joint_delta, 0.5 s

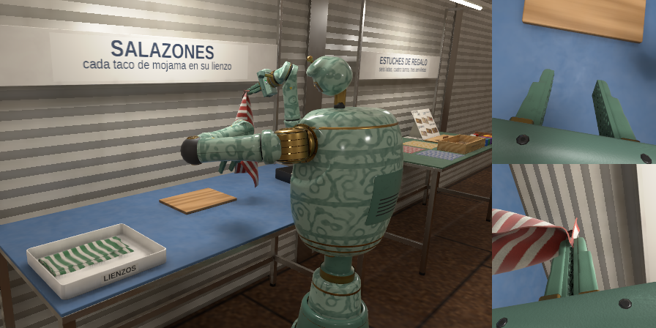R joints 75 -12 -11 103 126 140 47, 578 -89 524, 89 19 -42, 43 1 90, 2. L joints 85 38 -81 119 88 -105 110, 493 118 218, 53 -7 -85, -6 -100 4, 42. Torso joints 403. Base. Camera -756 1182 643, 71 -67 -24, -68 -73 2

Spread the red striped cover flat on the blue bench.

R512493463469532463567498 L489498502587321496544500 T499 B500500500
